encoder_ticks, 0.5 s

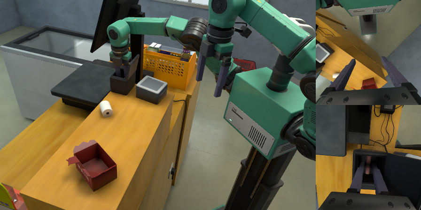R joints 141 5 124 75 24 79 79, 434 -457 45, -9 -5 -99, -71 71 3, 24. L joints 156 5 -98 69 154 -110 71, 330 -31 251, 0 0 -100, 0 100 0, 80. Torso joints 915. Camera 767 446 628, -40 -70 -60, -89 45 7
3648,2104,3453,2904,2320,2945,2945,24,3820,2107,930,2836,3794,796,2858,80,915

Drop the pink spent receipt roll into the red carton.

3647,2106,3453,2903,2320,2946,2944,0,3820,2107,930,2836,3795,796,2858,80,915
